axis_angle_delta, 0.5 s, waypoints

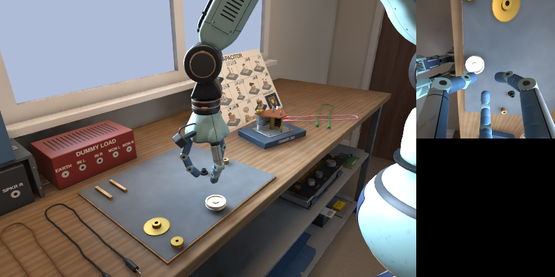R 352 228 893, 0 -2 -100, 93 -37 1, 38, tips 0 -27 146, 24 14 146, -24 13 147. Base. Camera -57 641 1234, 64 -65 -40, -72 -69 -3

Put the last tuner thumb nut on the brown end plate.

position: -5.0 14.4 -3.6; rotation: 0.03 0.01 1.00 24.9; gripper: 3.9; thumb: 0.0 0.0 0.0; index: 0.0 0.0 0.0; middle: 0.0 0.0 0.0
base: 0.0 0.0 0.0
